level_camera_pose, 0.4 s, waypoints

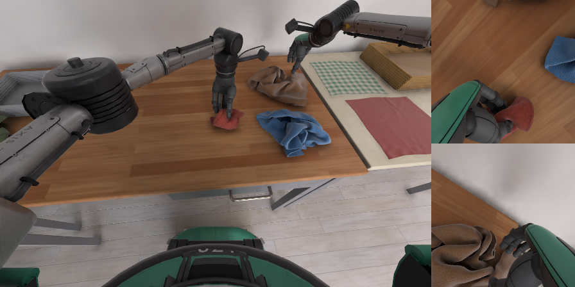R 298 345 592, 1 100 8, 7 -9 99, 50, tips 15 15 125, 21 79 125, 4 79 125, -13 80 122, -28 82 110. L 44 413 391, 0 74 -68, 1 -68 -74, 7, tips 16 -37 124, 22 -58 125, 4 -59 125, -13 -53 122, -28 -55 109. Base. Head 0 49. Camera 1264, 0 84 54, 100 0 0
R575586398501600508507491599050t500500500i500500500m500500500r500500500l500500500 L511603348500574432501432426007t500500500i500500500m500500500r500500500l500500500 B500500500 E500500

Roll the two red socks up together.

L511603348501573431501431427000t502479492i499512495m501506497r500501500 E499499
